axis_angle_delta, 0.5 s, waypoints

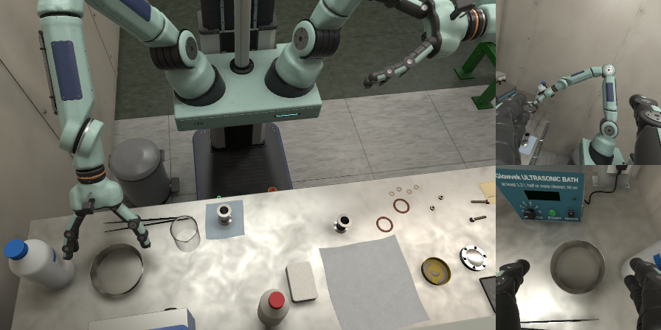R 629 -418 1016, 60 -1 -80, -3 -100 0, 152, tips 0 -88 177, 15 91 178, -15 87 178. L 419 186 1413, -6 -100 -7, -91 2 42, 152, tips 0 92 177, 15 -91 178, -15 -91 178. Camera 955 -141 1876, -51 9 -86, 14 99 2

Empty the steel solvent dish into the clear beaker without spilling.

right position: 1.3 0.0 -3.6; rotation: -0.98 0.02 -0.18 0.1; gripper: 15.2; thumb: 0.0 0.0 0.0; index: 0.0 -0.3 0.0; middle: 0.0 0.0 0.0
left position: 0.0 0.0 0.0
